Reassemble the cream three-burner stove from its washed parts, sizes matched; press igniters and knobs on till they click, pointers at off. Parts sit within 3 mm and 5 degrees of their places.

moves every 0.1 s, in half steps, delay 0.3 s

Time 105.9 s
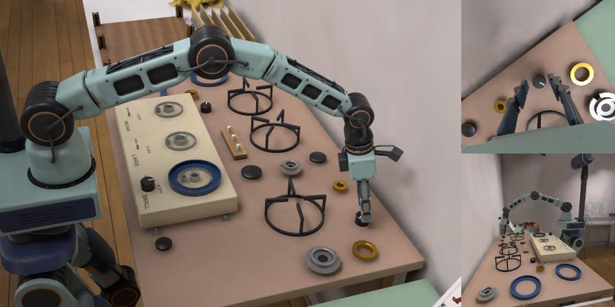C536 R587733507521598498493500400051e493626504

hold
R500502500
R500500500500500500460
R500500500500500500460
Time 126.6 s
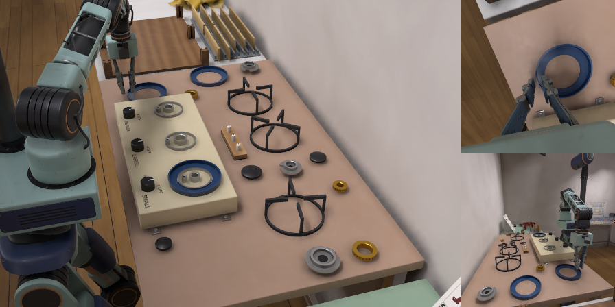C536 R414736662500600500596500527017e422633580

hold
R500500500500500500482
hold
hold
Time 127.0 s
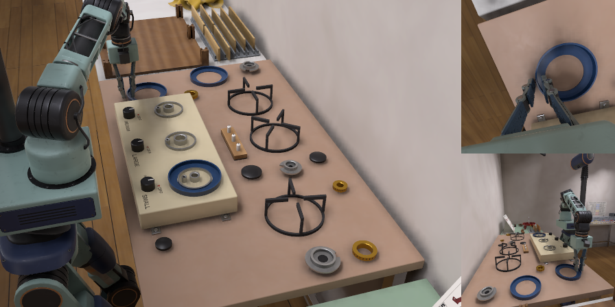C536 R414739662500600500596500527017e422635581

hold
hold
hold
hold
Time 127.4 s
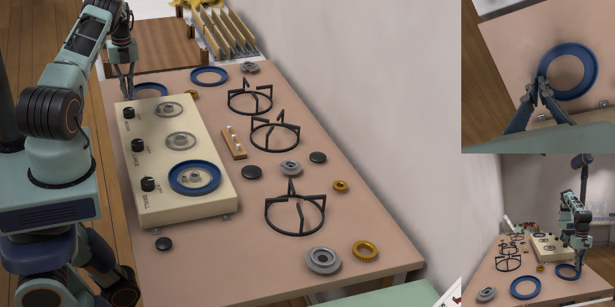C536 R414739662500600500596500528003e422635581

hold
R500468497500504500500
R504436493500508500500
R509420484500510500500
R511424475500512500500
R515432462498514499500
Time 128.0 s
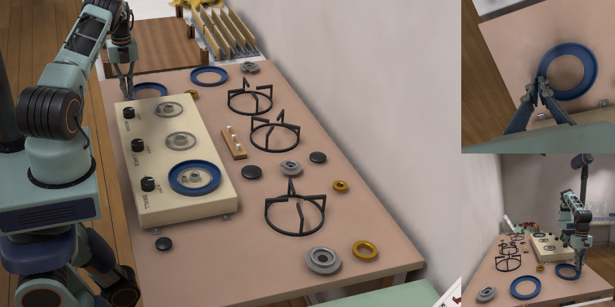C536 R414737662500600500596500526003e422633580

R522440450498514499500
R529450437500516500500
R532460427499518502500
R540470412497522500500
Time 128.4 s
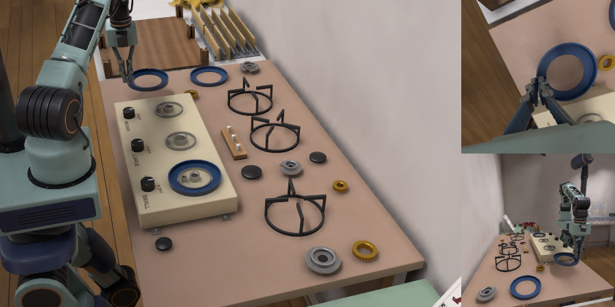C536 R417721657500600501598500517003e424618574

R545480401497524500500
R550490389497526500500
R555498383498528499500
R553502382498528499500
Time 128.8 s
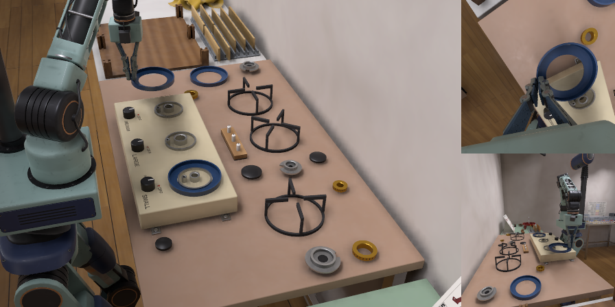C536 R424712641500600501600500504003e429600562

R556506379497530500500
R554508377497528500500
R553512382497524500500
R548516391497520500500
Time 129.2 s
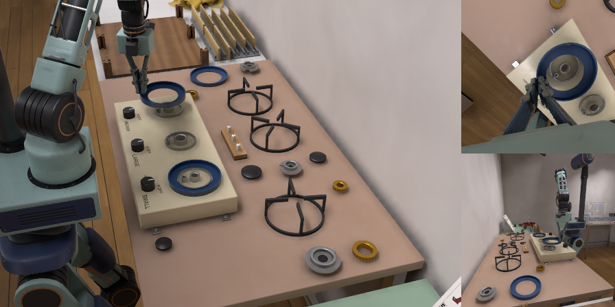C536 R436711616500600502599500483003e431586545

R544520405497516500500
R531524437498512499500
R516526466498506499500
R505516488
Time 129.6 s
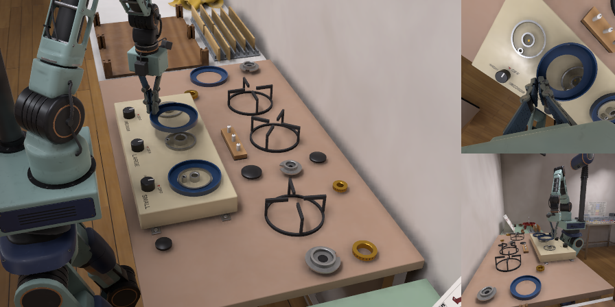C536 R447713591500600501594501465003e433578532

R501506496
R500500500
hold
hold
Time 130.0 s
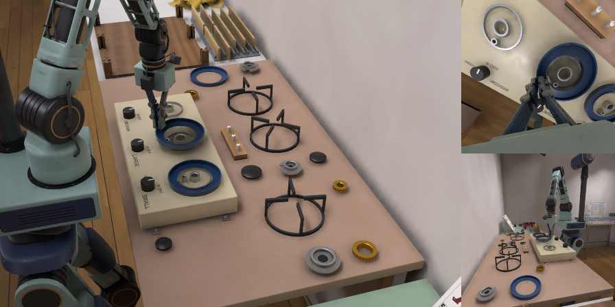C536 R452718581500600501591500460003e435577530

hold
R500502497498502499500
R500504497497502495500
R500508497497500495500
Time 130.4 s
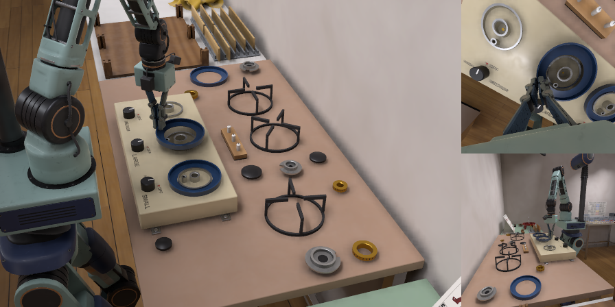C536 R452718581500600501591500460003e435577530

R500508497498498496500
R500510497500500497500
R500510500
R500510500
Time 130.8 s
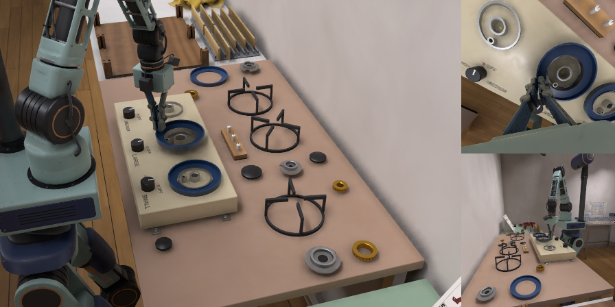C536 R452719581503600499591497459003e434578531

R500508500
R500508500
R499510502
R499510502
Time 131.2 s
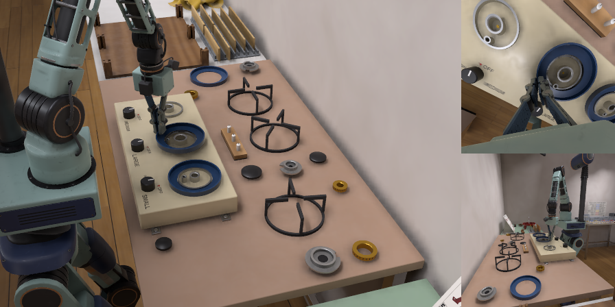C536 R452722580503600499591496459003e434579533

R500508500
R501506498
hold
R500500500
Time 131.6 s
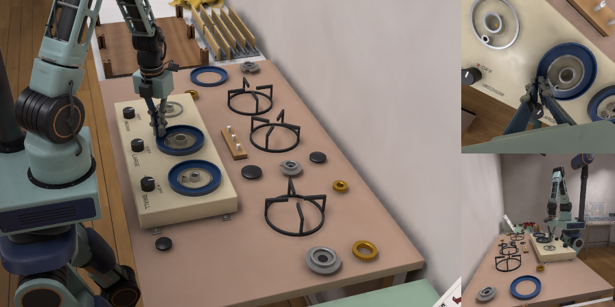C536 R451724581503600499591496459003e435580535

hold
hold
hold
hold
hold
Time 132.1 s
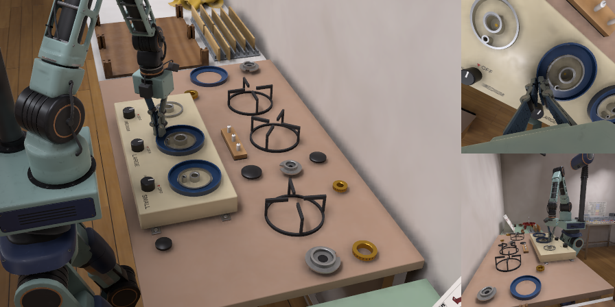C536 R451724581503600499591496459003e435580535

R501500498500500500510
hold
hold
hold
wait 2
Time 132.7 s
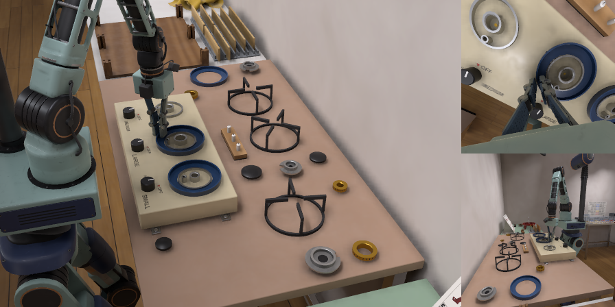C536 R452724580503600499591497459015e435580534

R502478501500500500512
R504458501
R519456503500502500500
R539466507500504500500
R566478513499506502500
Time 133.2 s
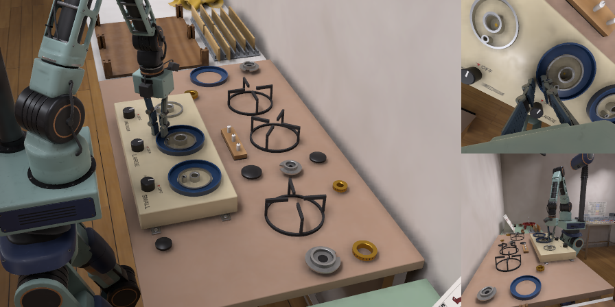C536 R452722581503600499591496459021e434579533

R585488516500506503500
R605496520500508503500
R615504521502510501500
R616510522502510501500
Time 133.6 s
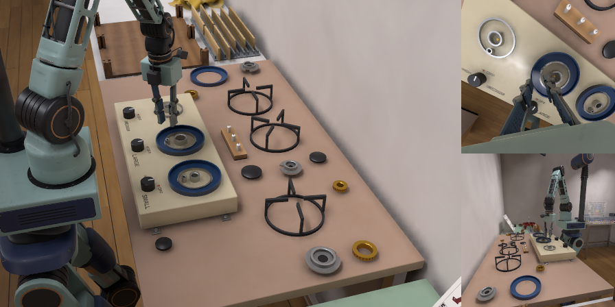C536 R460714582503600499590497457028e435577529

R609516521502510501500
R596522518501508498500
R579526513501508498500
R562532512501506498500
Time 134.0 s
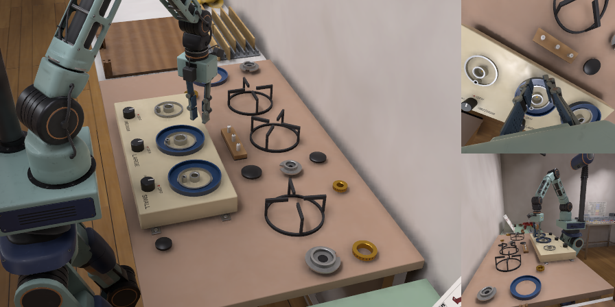C536 R484714587501600499587499451028e448585532

R547538510501504498500
R529542507
R512538505501502498500
R502524501
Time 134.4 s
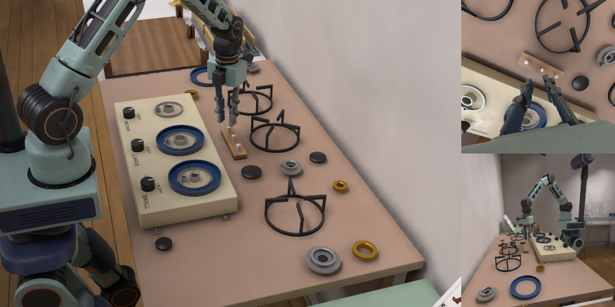C536 R502720590500600499584500446028e459595536

R500508500
hold
hold
R500514497
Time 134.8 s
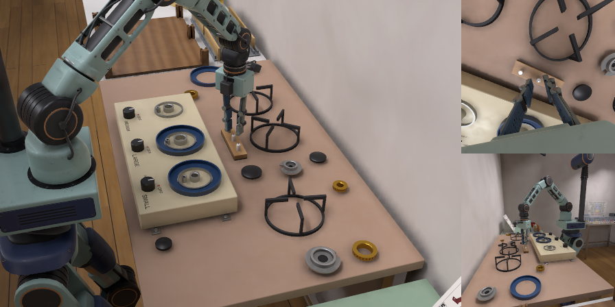C536 R506728591500600499583500444028e463600539

R500528494
R501532496
R500526497
R500516500
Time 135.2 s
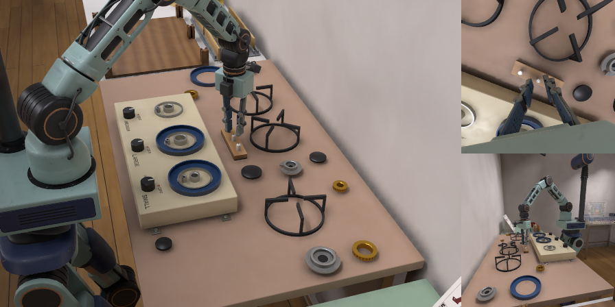C536 R506729591500600500583499444028e463601539

hold
hold
R500498500500500500472
hold
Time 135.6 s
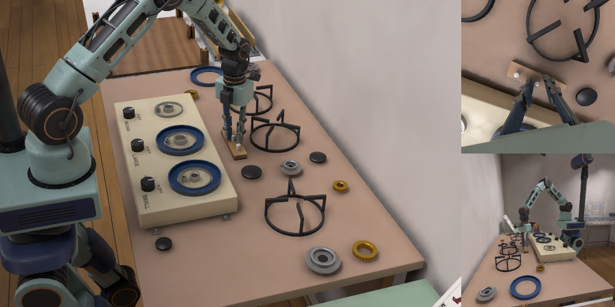C536 R506735590500600500583500444028e465603541

R500500500
hold
hold
hold
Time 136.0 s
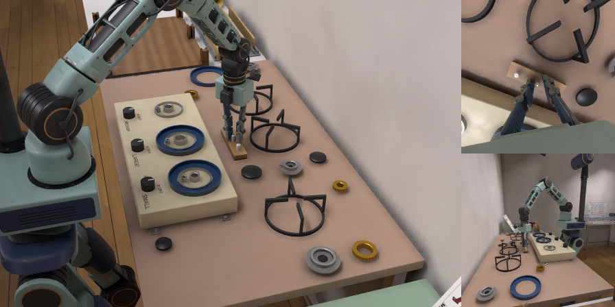C536 R506734590500600500583499444019e465603541

hold
hold
R498472499
R497444497
R490432496
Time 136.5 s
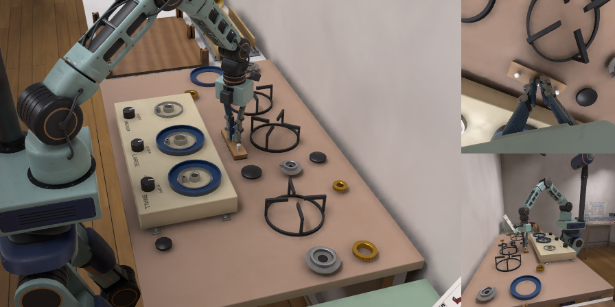C536 R506735590500600500583499444010e465603541

R483438493
R472446489
R458454484
R446462479
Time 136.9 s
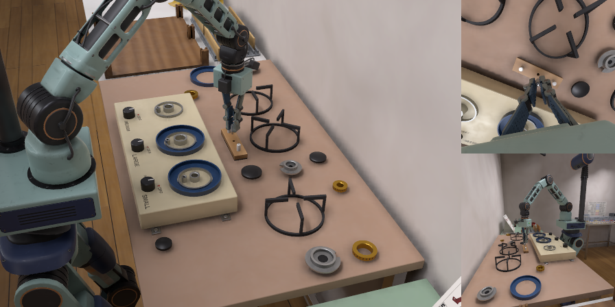C536 R504723590501600500583499444010e462597538

R435468474
R423476470
R411482465
R401490458
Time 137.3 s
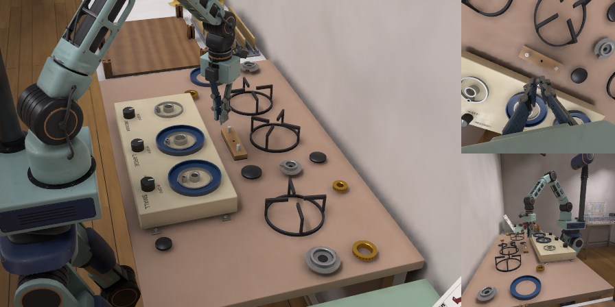C536 R495714586501600500583499444010e454588532

R392496456
R402502460
R420510467
R449520479
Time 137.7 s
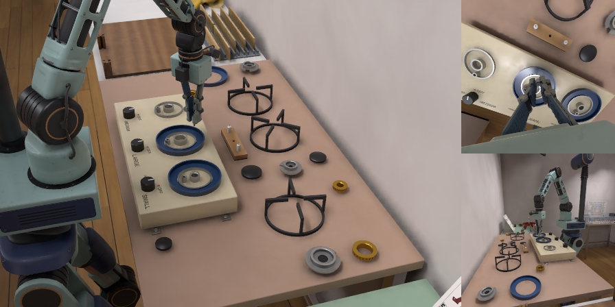C536 R474710577501600500583499444010e442578525

R474524490
R491518498
hold
hold
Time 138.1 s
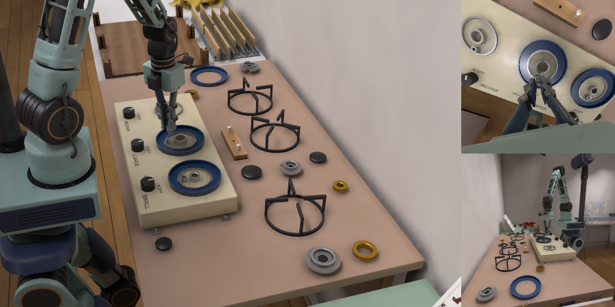C536 R459713571501600500583499444010e433574522

hold
R500502500
R500506500
R500510500
R500510500
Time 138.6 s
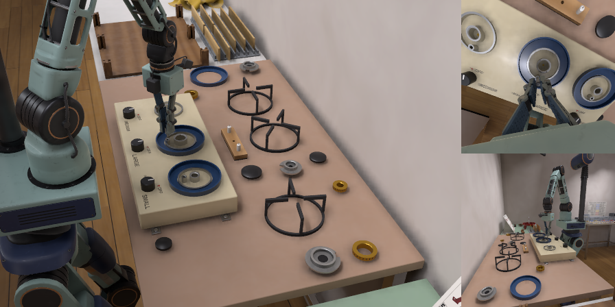C536 R459714571500600500583500444010e434574523

R500510500
R500510500
R500510500
R500512500
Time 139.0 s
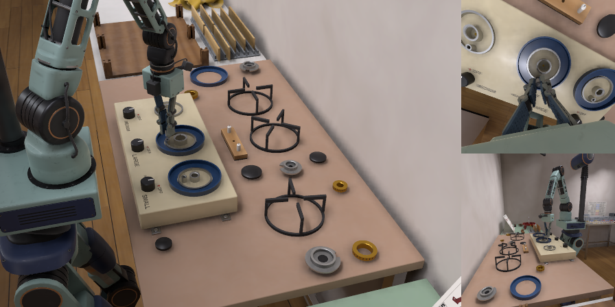C536 R459716571500600500583500444010e435575524

R500512500
R500510500
R500510500
R500514500
